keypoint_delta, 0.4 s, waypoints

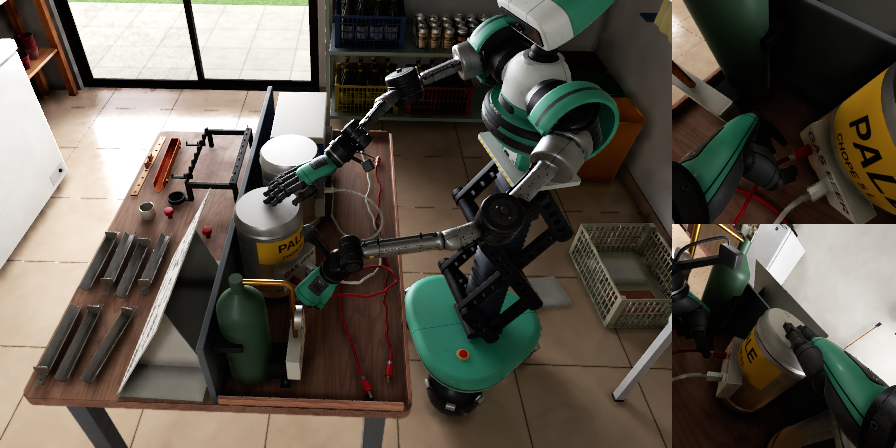R -78 866 1003, -26 95 -15, -84 -30 -44, 28, tips 56 104 74, 27 143 97, 5 152 104, -20 143 99, -40 123 85. L -77 989 841, -18 75 64, 62 -42 66, 21, tips 15 -22 124, 15 -72 125, 6 -44 74, -10 -40 66, -22 -39 60. Base. Camera 1080, 0 68 73, 100 0 0

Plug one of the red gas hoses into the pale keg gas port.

R499440509503498497519508506t500500500i500500500m503482515r502502498l500500500 L519473503499502498503498506t500500500i500500500m500500500r500500500l500500499 B500500500
